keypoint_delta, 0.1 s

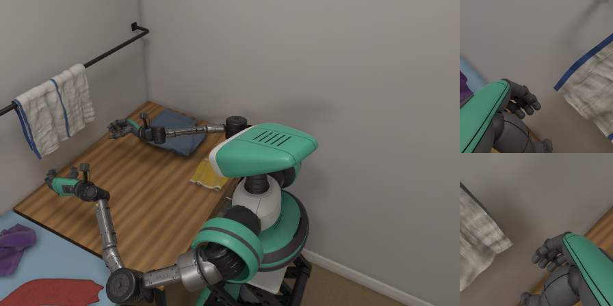R -425 925 1092, -92 29 -27, -28 1 96, 46, tips 15 16 124, 21 77 125, 4 77 126, -12 78 122, -28 80 109. L -538 923 851, -38 26 89, 92 0 40, 46, tips 15 -16 124, 20 -77 125, 4 -78 125, -13 -78 122, -27 -80 109. Base. Camera 1952, 6 67 74, 100 -9 0

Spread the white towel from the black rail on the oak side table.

R489499501502500497500500505t500500500i501501500r500500500l500500500 L490499504503501501494501498t500500500i500500500m500500500r500500500l500500500 B500500500
